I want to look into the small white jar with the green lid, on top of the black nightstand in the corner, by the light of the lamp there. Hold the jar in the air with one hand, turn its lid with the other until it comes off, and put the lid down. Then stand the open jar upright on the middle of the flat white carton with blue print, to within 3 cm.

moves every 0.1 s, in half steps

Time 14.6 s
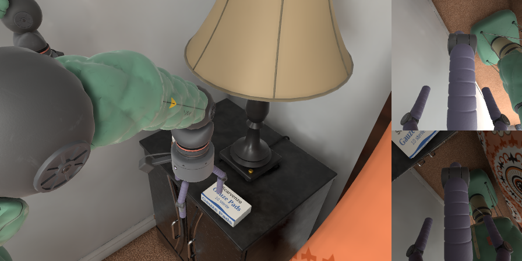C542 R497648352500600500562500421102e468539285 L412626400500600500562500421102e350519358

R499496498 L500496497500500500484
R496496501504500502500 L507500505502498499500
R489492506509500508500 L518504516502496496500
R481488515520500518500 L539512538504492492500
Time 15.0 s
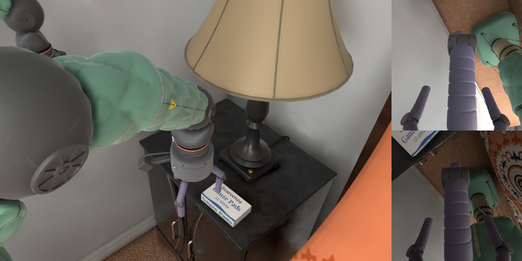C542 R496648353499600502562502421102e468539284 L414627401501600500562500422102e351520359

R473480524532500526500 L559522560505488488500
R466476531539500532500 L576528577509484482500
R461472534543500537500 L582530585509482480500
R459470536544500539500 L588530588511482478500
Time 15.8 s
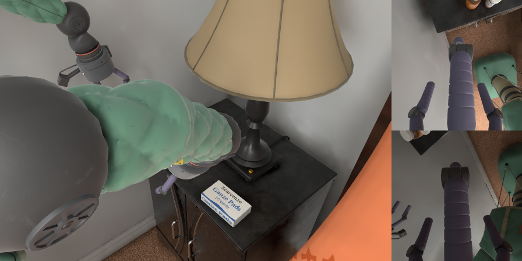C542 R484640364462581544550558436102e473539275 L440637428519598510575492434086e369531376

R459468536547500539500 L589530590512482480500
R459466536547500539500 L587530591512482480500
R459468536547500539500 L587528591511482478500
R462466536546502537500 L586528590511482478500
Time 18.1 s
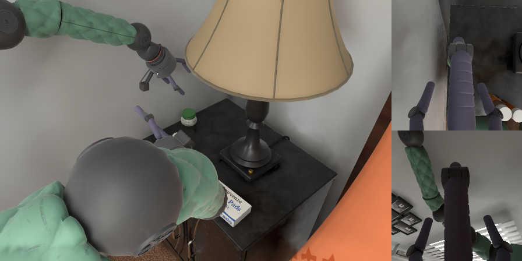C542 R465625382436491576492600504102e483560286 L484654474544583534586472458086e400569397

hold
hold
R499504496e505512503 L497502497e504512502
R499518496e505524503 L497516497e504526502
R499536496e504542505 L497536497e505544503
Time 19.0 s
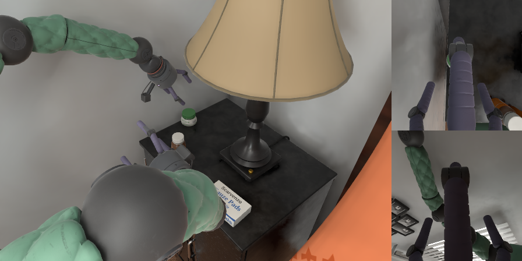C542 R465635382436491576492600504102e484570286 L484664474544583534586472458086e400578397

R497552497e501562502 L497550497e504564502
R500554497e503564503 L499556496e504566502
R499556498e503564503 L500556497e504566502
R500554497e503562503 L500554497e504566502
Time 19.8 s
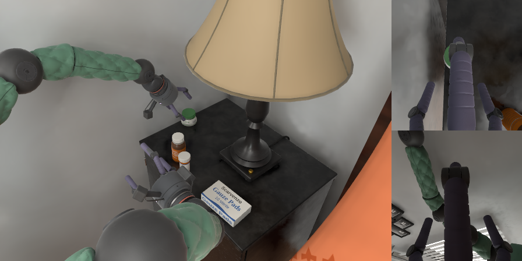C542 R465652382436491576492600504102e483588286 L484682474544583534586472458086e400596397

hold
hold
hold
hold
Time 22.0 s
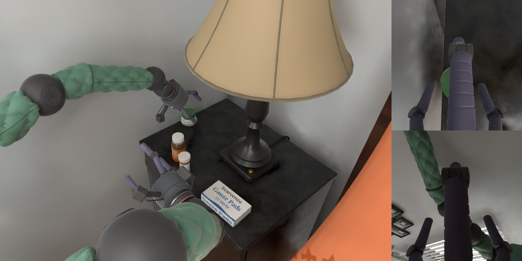C542 R465653382436491576492600504102e483588286 L494689482548580537585470456086e407613398

L499496498
hold
L497496497500500500460
L497496497502500499460
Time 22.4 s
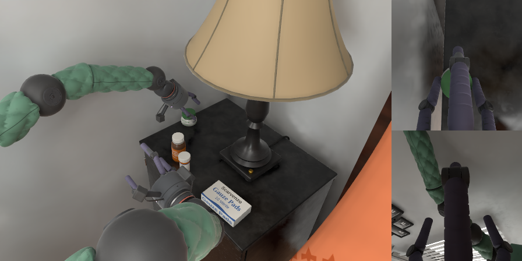C542 R465653382436491576492600504102e483588286 L494689482548580537585470456059e407613398

L497496497502500499490
R502494499503500503500 L499490498500500500490
R503490500507502505500 L499478498500500500490
R505482506514506507500 L498452494
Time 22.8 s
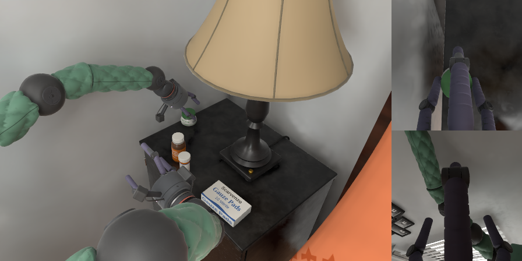C542 R465652383436490576491599506102e484589286 L494689482548580537584470456058e407613398

R509472511522510511500 L496420488500502500500
R511464517530514514500 L487396472500506500500
R515462519532514517500 L475386453500510500500
R515462519535514518500 L467386437500514500500
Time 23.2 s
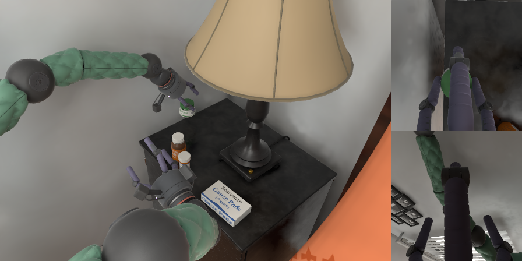C542 R467647386443474578484597521102e484592289 L492674478549579536583470454058e403600396

R515460519535514518500 L460388426500516500500
R515460519535516518500 L460390422498518501500
R518460519534516519500 L460392419498518501500
R517462517535516521500 L460392419498518501500
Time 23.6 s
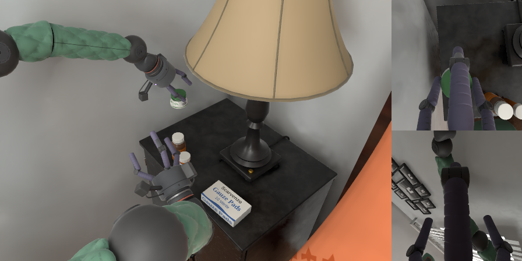C542 R470641389453453575477588541102e483598295 L485656466552579531579470446058e392580390

R517462517535514521500 L461392421497516500500
R517462517534514519500 L459390422497512497500
R515460519534514519500 L459388422497510497500
R515460516534516519500 L461388421496508495500
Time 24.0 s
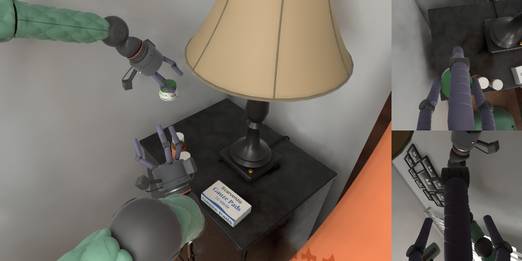C542 R473636392463436568472577557102e481604302 L479640455555579527574469441058e381565381

R515460516535516518500 L459388422496506495500
R514464514532514517500 L463398427495504497500
R511468514528512516500 L469412437495504497500
R510474512523510512500e469536528 L474426446
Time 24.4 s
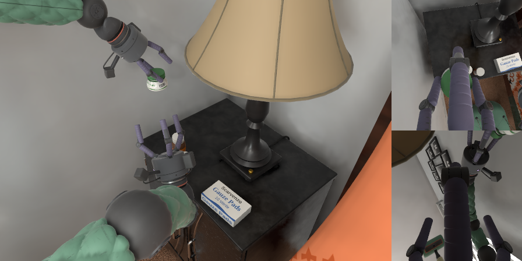C542 R475629396477420555471560575102e476609310 L472621441558578524571465439058e371555372

R509474511522508511500e457542514 L478432451497504497500
R507468512524508511500e439560508 L477426441497502497500
R505460512529508513500e432566512 L480416428496502495500
R498452517533506512500e428572520 L490412412495504494500
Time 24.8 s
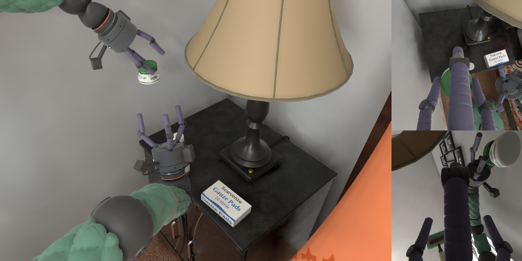C542 R477625398484412546471548583102e468617312 L469611434560577522570463439058e363550365

R492444519536504509500e432570527 L504414401495504494500
R486438521536502506500e441564538 L522426394495504494500
R484436521534500503500e453552544 L536436393496504495500
R484438515530498502500e464536538 L536454408496504495500
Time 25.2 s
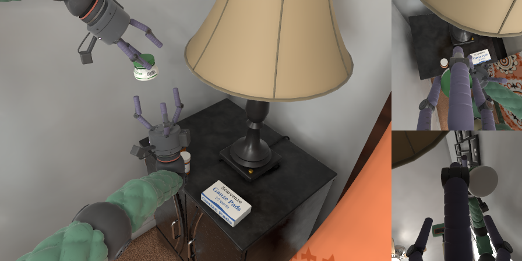C542 R475615402489404524471526592102e457627317 L471597415563576518567459439058e358547358

R486442509524498501500e474522532 L531468431
R488446505518498500500e481512524 L518480459
R491450502516498500500
R494458499
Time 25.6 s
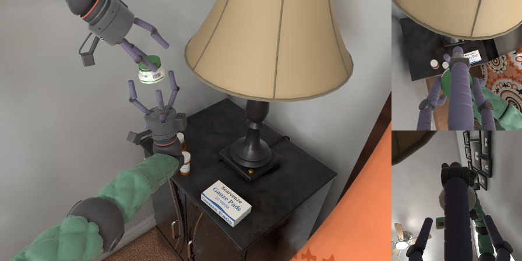C542 R473607404489401513470515594102e453630322 L475593407564575517566457438058e358546356

R497468497507500499500 L499496496
R497480497
R497490497503500500500
hold
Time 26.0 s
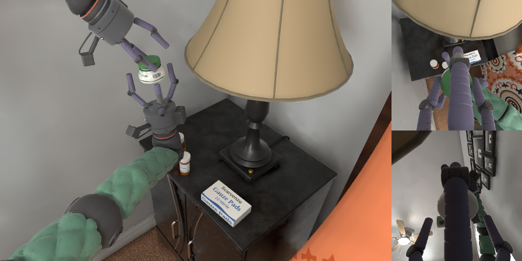C542 R473603404489401508470512595102e453629323 L475593407564575516566457438058e358546356

hold
R500496497
hold
R500496497500500500460
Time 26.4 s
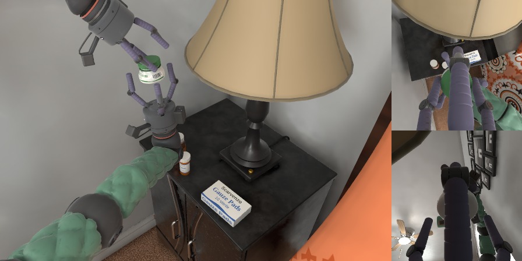C542 R473603404489401508469511595102e453629323 L475593407564575516566457438058e358546356

R500496497500500500460
R499496496500500500460
hold
hold
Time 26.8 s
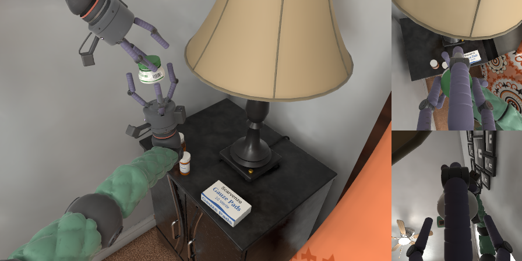C542 R473603404489401508469511595099e453629323 L475593407564575516566457438058e358546356

R499496496500500500460
R500496497500500500460
R500496497500500500460
R499496496500500500490
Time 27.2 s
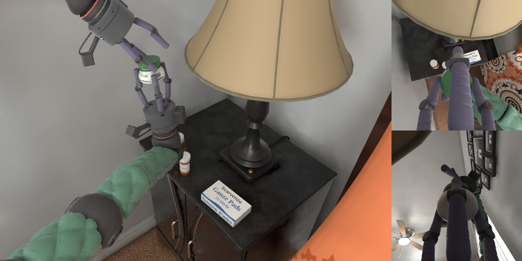C542 R473603404489401508469511595057e453629323 L475593407564575517566457438058e358545356

R499496496500500500490
R499496496500500500490
hold
hold
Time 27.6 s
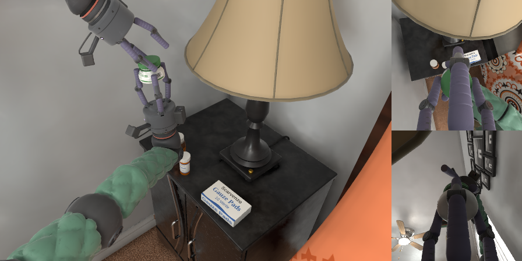C542 R473603404489401509469512595057e453629323 L475593407564575516566457438058e358546356

L500496497502500499500
hold
hold
hold
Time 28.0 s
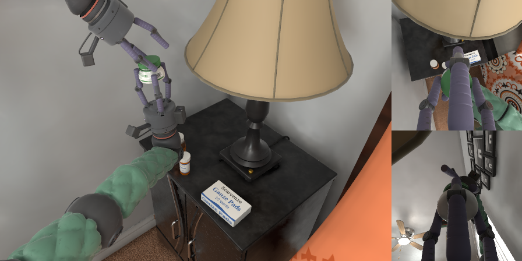C542 R473603404489401509470512595057e453629323 L475593407564575517566457438058e358545356

hold
hold
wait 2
L500496497500500500528
hold
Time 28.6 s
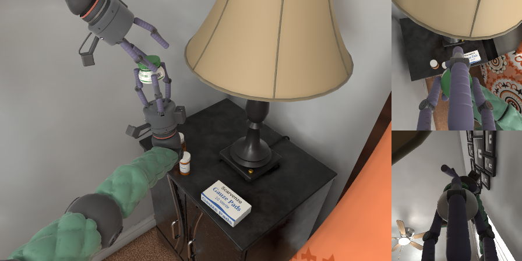C542 R473603404489401509470512595057e453629323 L475593407564575516566457438058e358545356

hold
hold
hold
hold
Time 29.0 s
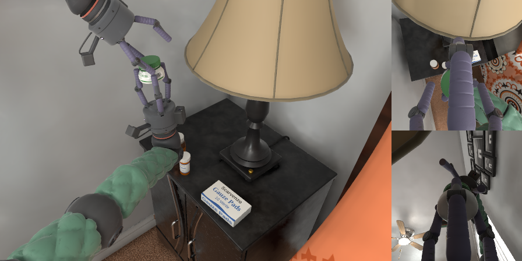C542 R473603404489401509469512594057e453629323 L475593407564575516566457438086e358546356

L499498496500500503500
L499500496496502508500
L496500495495506519500
L496500495497518534500
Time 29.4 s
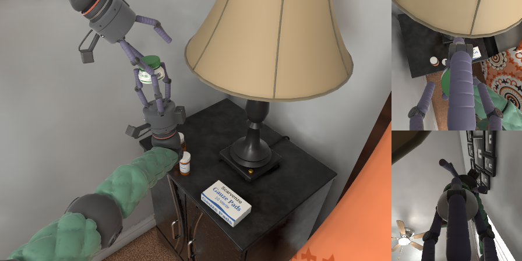C542 R473603404489401509469512595057e453629323 L475593406559579514567460438086e360546357

L494500492502536547500
L492500494510564556500
L489498493516590557500
L488496492516610554500
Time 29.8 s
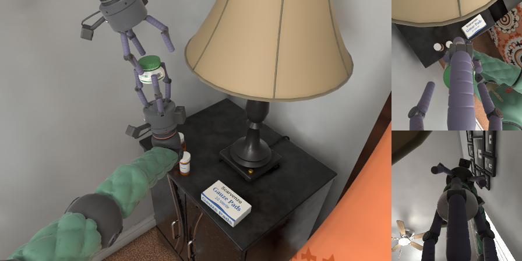C542 R473603404489401509469512595057e453629323 L474593406538592503553481418086e375550362

L488494492514622545500
L491494492512626534500
L492494494512626521500
L495494494514626507500
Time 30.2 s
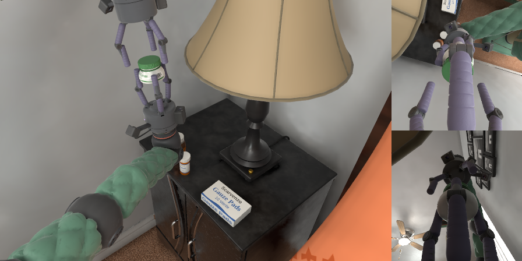C542 R473603404489401509469512594057e453629323 L472593405513599492479495402086e392557366

L496496495515624496500
L499498496514624491500
L500500497512624490500
L500502497514624489500
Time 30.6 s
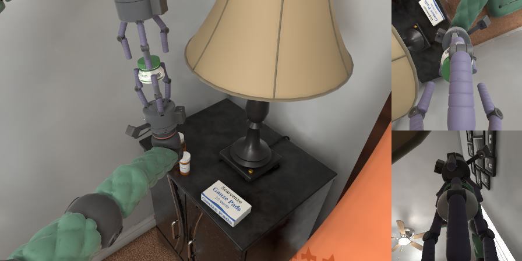C542 R473603404489401509469512595057e453629323 L472593405511599491419504442086e394558366

L500502497514624489500
L499502496514624489500
L499502496515624490500
L500504497515624490500
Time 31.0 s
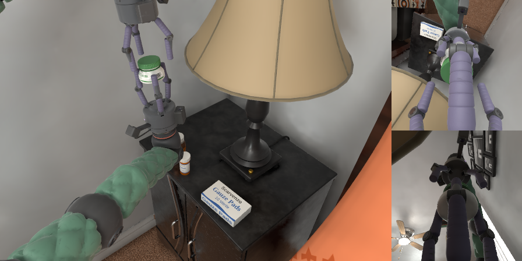C542 R473603404489401509469512595057e453629323 L472594405511599491401512512086e394558366

L500502497514618491500
L499500496511602491500
L499500496508576494500
L499498496505544496500
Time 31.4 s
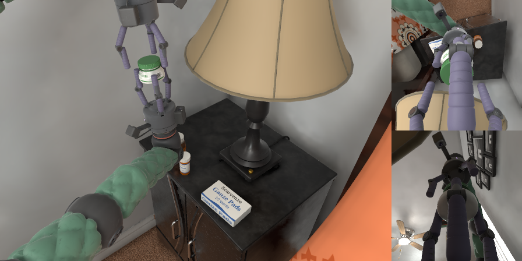C542 R473603404489401509469512595057e453629323 L472594405511599491421514560086e393558366

hold
hold
hold
hold
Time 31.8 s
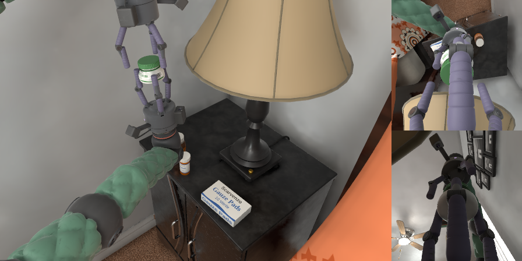C542 R473603404489401509469512595057e453629323 L472595405510599491427513567086e394558366

L500496497500500500460
L500496497500500500460
L499498496500500500460
hold
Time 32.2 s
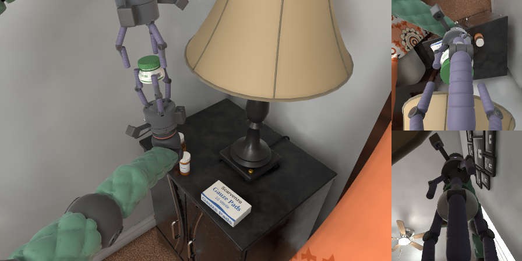C542 R473603404489401509469512595057e453629323 L472594405510599491427514567086e394559366

hold
L500496497502500499460
L500496497502500499460
L499496496500500500490
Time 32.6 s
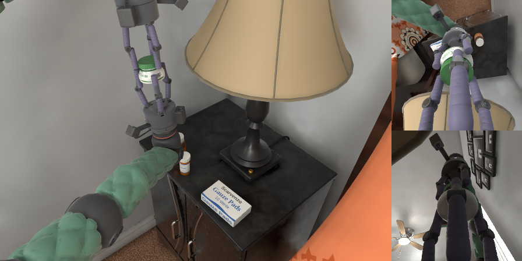C542 R473603404489401509470512595057e453629323 L472595405511599492427514567049e393558366

L499496496500500500490
L499496496500500500490
L500496497500498500500
L499496496500492500500
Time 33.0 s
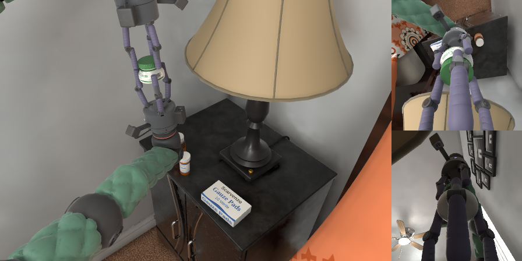C542 R473602404489401509469512594057e453629323 L472595405511599492426513566049e393558366

L500496497498484501500
L499496496497470503500
L500496497495454504500
R499496496502506499500 L500496497494434505500
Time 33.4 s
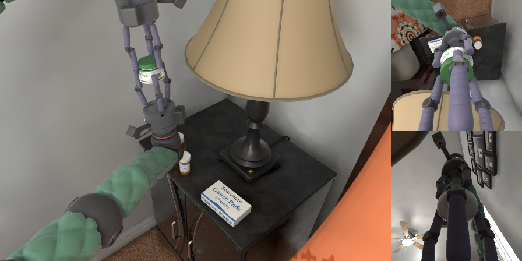C542 R473603404489401508466512593057e453629323 L472595405510599492417513554049e394558366

L500496497491416505500
L497496497488394507500
L497496497486380509500
L500496497486372511500
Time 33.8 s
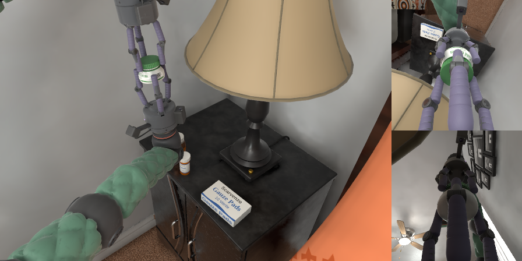C542 R473603404489401509469512594057e453629323 L472594405511599491401512505049e393558366

L500496497486370511500
L500496497486370511500
R499496496 L500496497486370511500
L499496498486370511500
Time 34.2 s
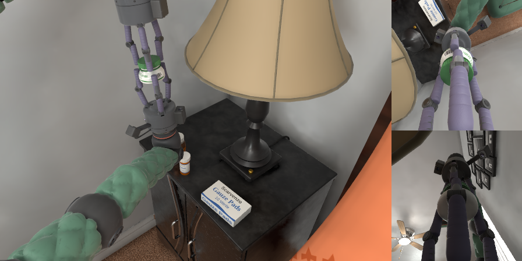C542 R473603404489401509469512594057e453629323 L472594405511599491431501428049e393558366

L500496497486370511500
L499496496488370510500
L499494496488372510500
L497494497486372511500
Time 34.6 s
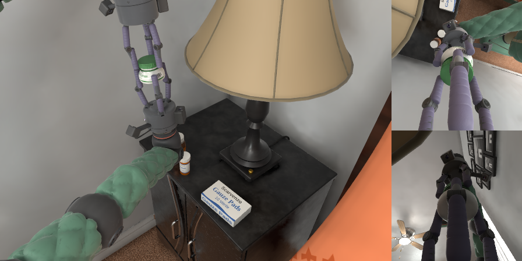C542 R473603404489401508469511594057e453629323 L472594405511599492499492400049e393558366

L499494498486370511500
L499496498486370511500
L499494498486370511500
L499494498486370511500
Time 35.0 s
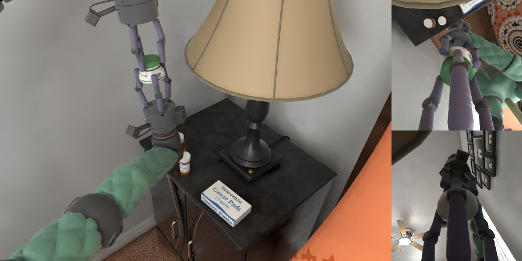C542 R473602404489401509469512594057e453629323 L472594405511599492569486429049e393558366

L499494498486370511500
L499494498486370511500
L497492497486370511500
L497492497486370511500
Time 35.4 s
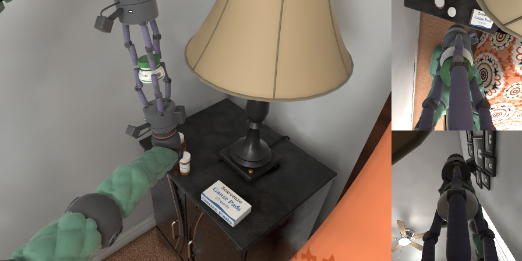C542 R473602404489401509469512594057e453629323 L472594405511599492599488488049e393558366

L497492497486370511500
L499492498486372511500
L499492498486372511500
L499494498486370511500
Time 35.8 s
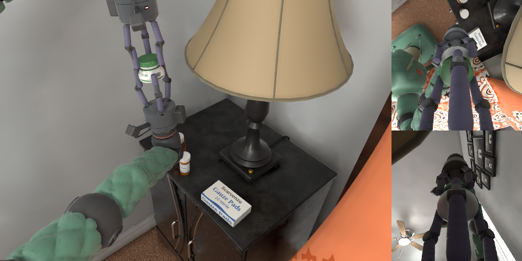C542 R473602404489401509469512594057e453628323 L472593405511599492574497567049e394559366

L497494497488380510500
L497494497491404508500
L499496496494436505500
L500498497497466503500
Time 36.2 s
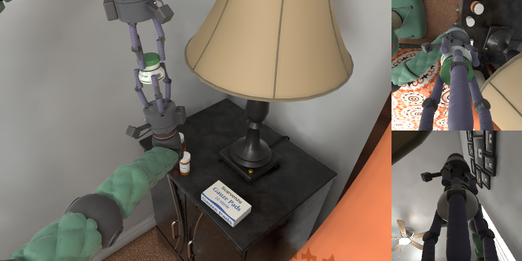C542 R473603404489401508469511594057e453629323 L472593405511599492530504595049e394559366

L500498497498486501500
hold
hold
hold
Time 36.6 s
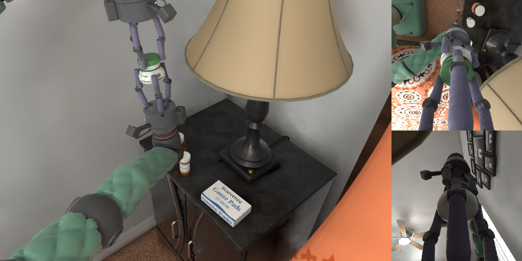C542 R473603404489401508469511594057e453629323 L472593405511599492526505596049e394559366

L499496496
hold
L496488498500504500500
L494472502502508499500
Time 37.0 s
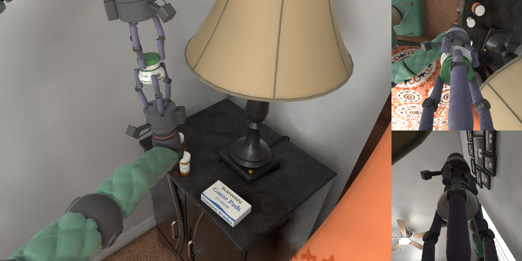C542 R473603404489401508469511594057e453629323 L472592405511599492528505596049e394559366

L481468521506516501500
L461478550515526503500
L442496578521534506500
L432510594525538508500
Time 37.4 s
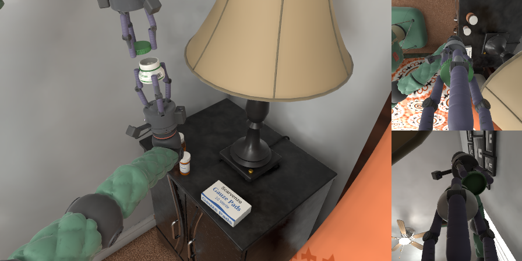C542 R473603404489401508469511594057e453629323 L465590415508600498542498591049e393559368

L430520598528540508500
L435530597528540508500
L444544590525542508500
L456562582519544508500
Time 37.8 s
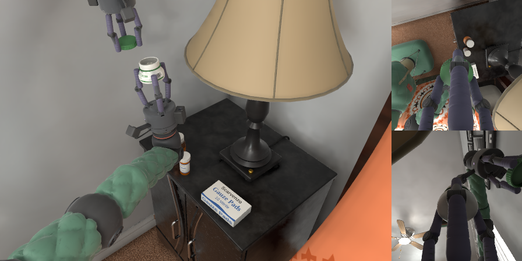C542 R473603404489401508469511594057e453629323 L456595430505599510560489579049e387558371

L470586568516546507500
L486604555511546507500
L502618540505546506500
L514628527499544506500
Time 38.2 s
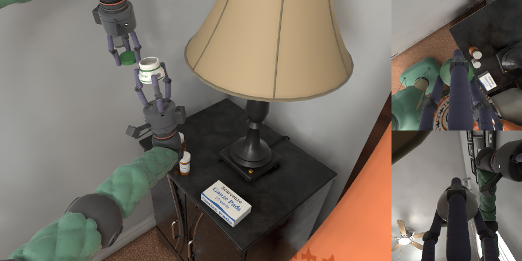C542 R473603404489401508469511594057e453629323 L452614441505599515582488556049e383560374

L522634518497542505500
L527634511495540504500
L529632510495538504500
L529632507494538505500
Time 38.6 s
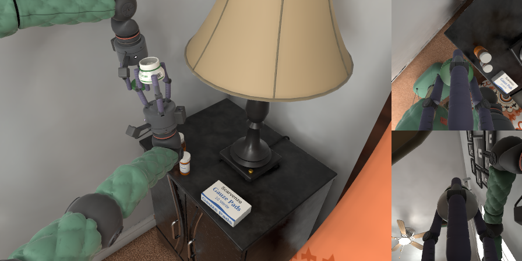C542 R473603404489401508469511594057e453629323 L457638444505599511593492536049e387567380

L528634508494538505500
L528634508494538505500
L526634510495538504500
L523634507495538504500
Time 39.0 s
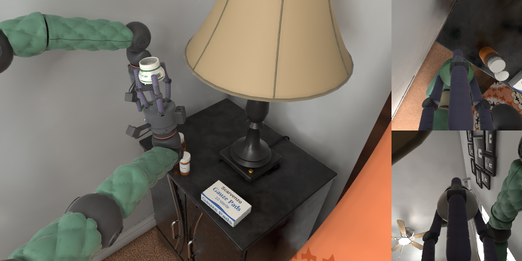C542 R473603404489401508469511594057e453629323 L462661446503600506599496514049e394578386

L521636506494538505500
L516636507494538505500
L514632507495538504500
L509628505495534504500
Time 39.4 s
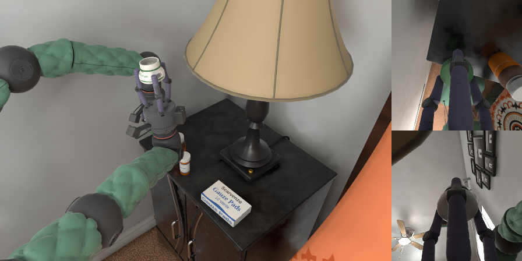C542 R473603404489401508469511594057e453629323 L465685448501600501600499491049e401592392

L507606502497526503500
L503576500498516501500
L502544499
L500522497
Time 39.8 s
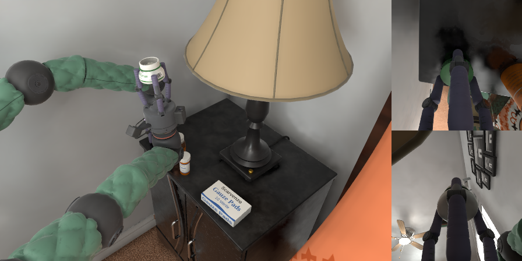C542 R473603404489401508469511594057e453629323 L466698448500600500598500482049e405602394

L500510497
hold
hold
hold
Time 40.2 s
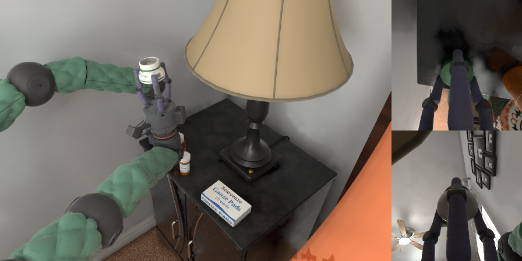C542 R473603404489401508469511594057e453629323 L466700448500600500598500482049e405603395

hold
L500498497500500500531
hold
hold
